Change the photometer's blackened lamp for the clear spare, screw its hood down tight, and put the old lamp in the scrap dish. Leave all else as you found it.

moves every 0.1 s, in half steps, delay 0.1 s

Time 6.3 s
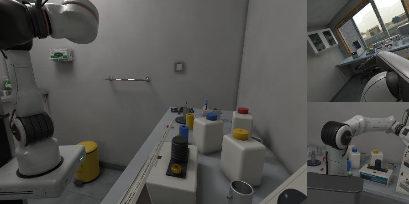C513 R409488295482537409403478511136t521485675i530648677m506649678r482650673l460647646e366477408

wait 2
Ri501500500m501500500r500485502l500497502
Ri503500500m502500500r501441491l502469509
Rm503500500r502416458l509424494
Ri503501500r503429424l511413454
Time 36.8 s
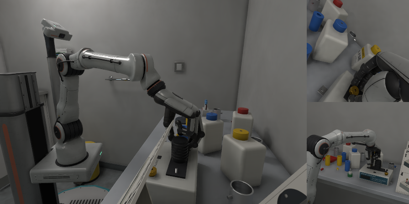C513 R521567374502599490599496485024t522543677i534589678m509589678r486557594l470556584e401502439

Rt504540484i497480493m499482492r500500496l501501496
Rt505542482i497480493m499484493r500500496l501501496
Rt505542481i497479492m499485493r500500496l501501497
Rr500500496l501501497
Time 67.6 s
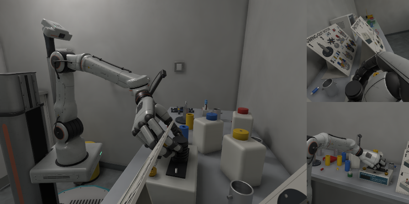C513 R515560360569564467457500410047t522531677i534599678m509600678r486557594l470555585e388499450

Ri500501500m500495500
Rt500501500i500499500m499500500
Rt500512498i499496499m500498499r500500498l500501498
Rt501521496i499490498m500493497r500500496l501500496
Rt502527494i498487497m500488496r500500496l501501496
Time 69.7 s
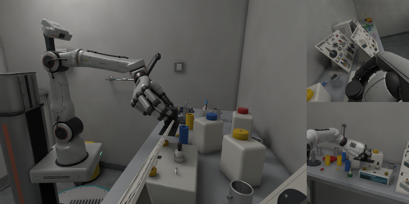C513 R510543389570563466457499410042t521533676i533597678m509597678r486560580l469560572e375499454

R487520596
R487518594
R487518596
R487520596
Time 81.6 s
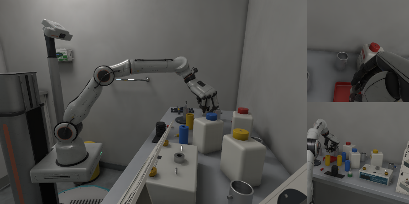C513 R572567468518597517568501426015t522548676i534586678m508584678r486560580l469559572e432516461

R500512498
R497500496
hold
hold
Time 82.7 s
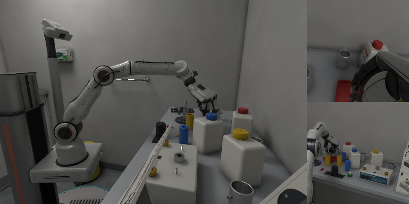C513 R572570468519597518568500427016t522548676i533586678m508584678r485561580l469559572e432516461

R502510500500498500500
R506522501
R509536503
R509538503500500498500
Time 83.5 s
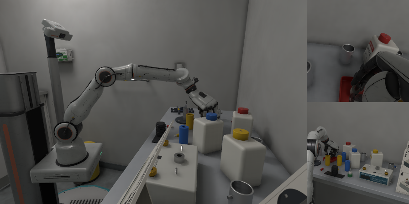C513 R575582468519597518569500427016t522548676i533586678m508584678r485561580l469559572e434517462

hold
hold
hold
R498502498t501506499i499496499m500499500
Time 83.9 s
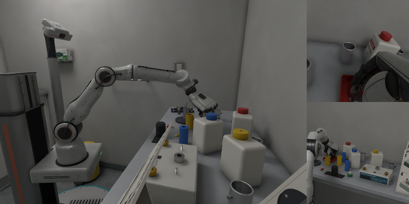C513 R575583468519597518569500427016t522548676i533586678m508584678r485561580l469559572e434517462

Rt499500500i500499500m500499500
Rt500499500i500501500m500501500
Rt500499500i500502500m500502500
Rt500498500i500503500m500503500
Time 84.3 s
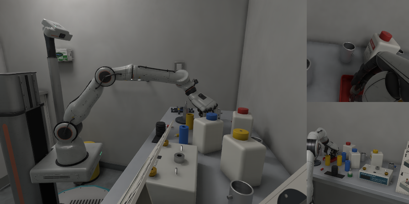C513 R575583468519597518569500427019t522546677i534587679m508585678r485561580l469559572e434517462

Rt500498500i500503500m500503500
Rt500493500i500507500m500508500r500500504l501498504
Ri500505500r500499506l500498505
Rt500496500l501498509
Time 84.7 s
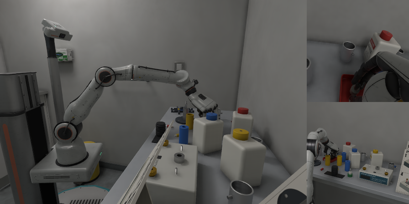C513 R575583468519597518569500427029t521542677i534592679m509591678r485560582l469558574e434517462

Rr500498508l501498506
Rl500500504
Rr501498505l500500502
R498490500r500500503l501500503
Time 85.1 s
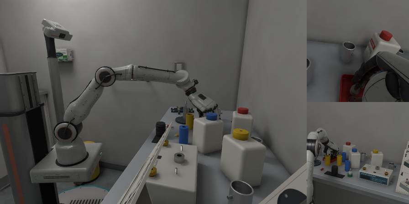C513 R575583468519597518569500427033t521539677i534594679m509594678r486558591l469556581e434517462

R498476500r500500502l501500502
R498462498r500500502l501500502
R498450498
R495436497500496500500l501499501
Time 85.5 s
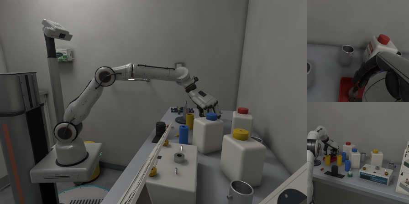C513 R574578468519597518568500427033t521539677i534594679m509594678r486558593l470556584e434517462

R493426493498492500500
R483420483494486503500
R471420473493478505500
R454436460492476503500
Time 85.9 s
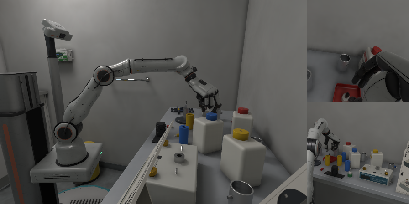C513 R571559465515598516576498435033t521539677i534594679m509594678r486557594l470555585e431515460

R437466446494478503500
R427488436494480503500
R422496429494482503500
R418498429495482505500
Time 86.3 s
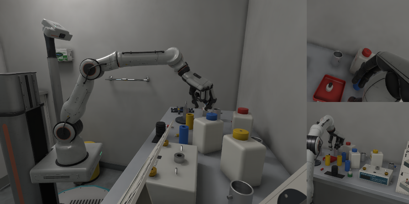C513 R558555453512598513585497447033t521539677i534594679m509594678r486557594l470555585e419508455

R418498429493482505500
R420498429493482505500
R420498429495482505500
R418498429495482505500
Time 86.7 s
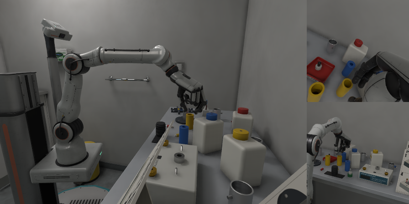C513 R540555438507599509591497460033t521539677i534594679m509594678r486557594l470555585e402502451

R418498431493482505500
R420502431493480505500
R421510433493480505500
R423522433493480505500
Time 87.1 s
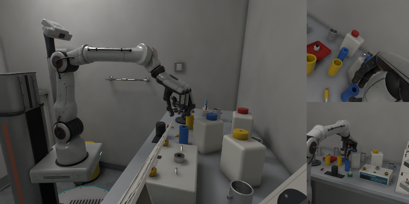C513 R520557420504600505597498476033t521539677i534594679m509594678r486557594l470555585e386499451

R425530436493480505500
R442536450493484505500
R466538470495490505500
R486530488
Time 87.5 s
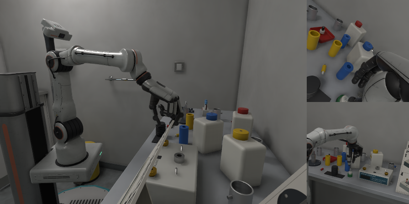C513 R508563410502600500599498487033t521539677i534594679m509594678r486557594l470555585e380499453

R495514497
hold
hold
hold
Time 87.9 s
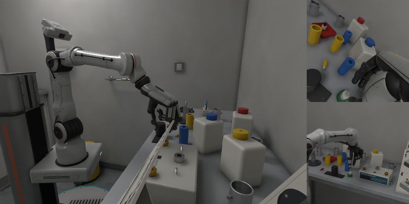C513 R507566409500600500599500488033t521539677i534594679m509594678r486557594l470555585e380499453

hold
hold
R500500502
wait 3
R498514502t500498500i500502499m500502500
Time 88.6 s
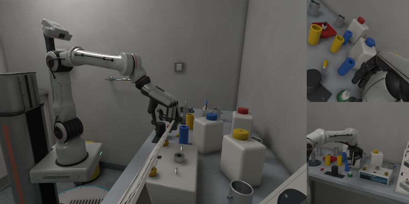C513 R507566409500600500599500488033t521539677i534594679m509594678r486557594l470555585e380499453

R499530504
R498540502t500498500
R498544500
R498542500
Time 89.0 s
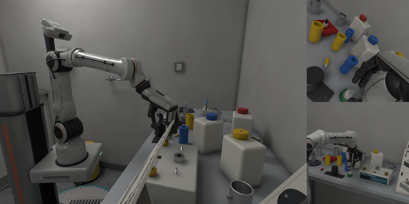C513 R507573409500600500599500488037t521537677i534596678m509596678r486557594l470555585e381499453

R500536500
R498528500
R498518500
hold
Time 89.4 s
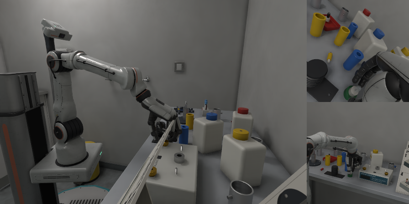C513 R507581410500600500599500488037t521537677i534596678m509596678r486557594l470555585e382499452

R500500500
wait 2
Rt500505500i500496500m500495500
hold
Rt500505500m500495500
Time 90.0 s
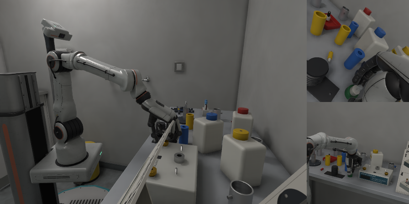C513 R507581410500600500599500488033t521539677i534594678m509594678r486557594l470555585e382499452

Rt500504500i500496500m500495500
Rt500504500m500495500
Rt500504500i500496500m500495500
Rt500504500i500496500m500500499
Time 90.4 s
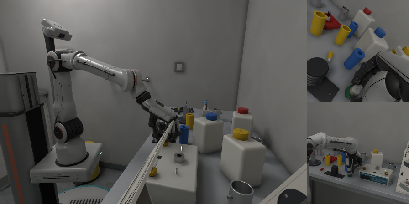C513 R507581409500600500599500488023t521545677i534589678m509589679r486557594l470555585e382499452

Rt500504500i500496500
Rt500504500i500496500
Rt500502499i499500500m500496499r500500499
Rt501506498i499498499m500494499r500500497l500501497
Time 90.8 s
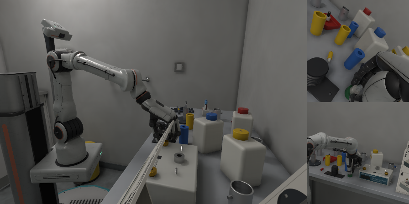C513 R507581409500600500599500488019t521547677i534587678m509590678r486557594l470555585e382499452

Rt501509496i499496498m500494498r500500496l501500496
R498492500t501507498m500497499r500500496l501501496
R498480500m500497499r500500496l501501496
R499466496500502500500r500500496l501501496
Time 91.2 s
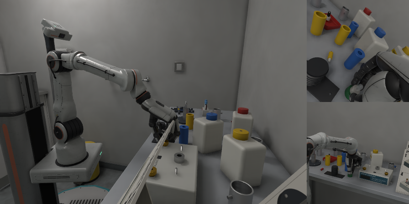C513 R507581410500600500599500488016t522549676i533587678m509586677r486557590l470556581e382499452

R501458492500504500500r500500496
R504444479500512500500t501507498r500501496l500501497
R507426460500526500500r499501496l500501497
R510428445500534500500t501509498i499495499m500496499r499501496l500501497
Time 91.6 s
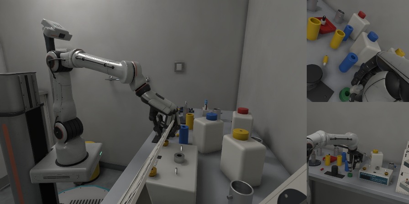C513 R507572407500600500599500483016t522548676i533587677m509586677r486557585l470557577e381499453

R512444441500536500500t501510498r499501496l500501497
R511464439500538500500t501510497m500495498
R511482439498538500500t501511497i499494498r500502498l500501498
R511490439498538500500i499493498m500494498r500502499l500501499
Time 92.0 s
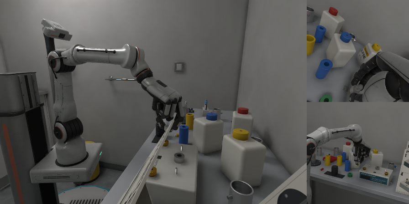C513 R510559393501600501589500454016t522549676i533587678m509586677r486558580l469559573e387499450

R512494441498538502500r500502499
R509494439498538502500
R511494439498538500500
R512494441496536501500
